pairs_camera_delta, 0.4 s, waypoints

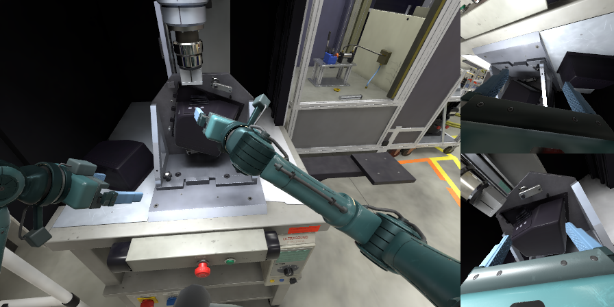R -26 -86 535, -30 -41 86, 88 23 42, 110. L -254 75 466, 31 18 93, -89 -29 35, 110. Base. Head -9 40. Camera 564, 0 -77 -64

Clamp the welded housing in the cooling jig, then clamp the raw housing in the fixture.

R: position x=-58 y=+18 z=+13 rotation rx=-9.5 ry=-24.1 rz=+24.4 | L: position x=+0 y=+1 z=-1 | base forward=+0 left=+0 turn_left=+0.0
